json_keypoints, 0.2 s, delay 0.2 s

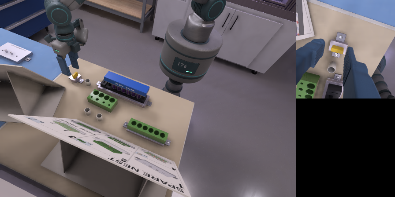R 476 -513 66, 0 0 -100, -99 10 0, 42. Base. Camera 950 -111 605, -61 -5 -79, -26 95 14
{"arm": {"points": [476.6, -513.0, 186.5, 507.2, -515.9, 66.4, 445.6, -509.6, 66.5]}, "base": [0.0, 0.0, 0.000]}

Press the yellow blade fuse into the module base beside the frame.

{"arm": {"points": [478.1, -514.1, 159.3, 508.7, -517.0, 39.2, 447.1, -510.7, 39.3]}, "base": [0.2, 0.0, 0.000]}
